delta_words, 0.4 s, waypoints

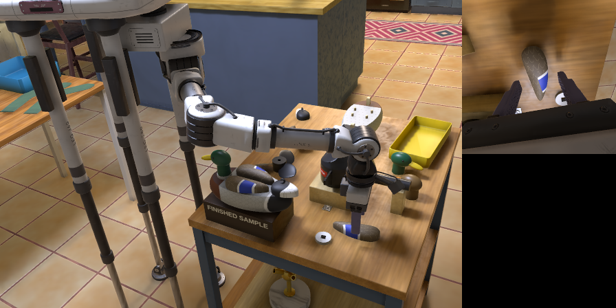R 239 765 851, -1 100 0, -39 -1 -92, 65. Base. Camera 1635, -6 53 84, 99 11 0

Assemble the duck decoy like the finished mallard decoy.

R down 33 tipaway 0 B500500500
